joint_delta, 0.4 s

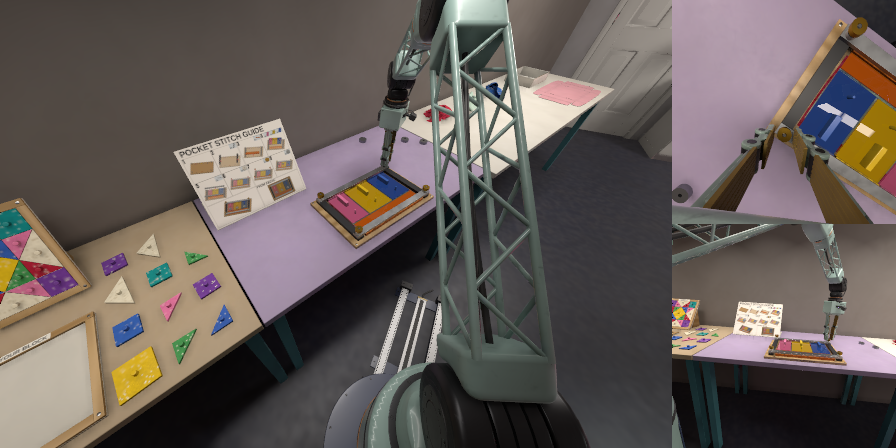R joints 15 54 72 0 55 114, 953 -254 80, 0 0 -100, -77 63 0, 37. Torso joints 37. Base. Head -13 48. Camera 57 192 705, 66 -15 -74, -23 -97 0

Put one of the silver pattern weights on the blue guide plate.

R500482488500530500500 B500500500
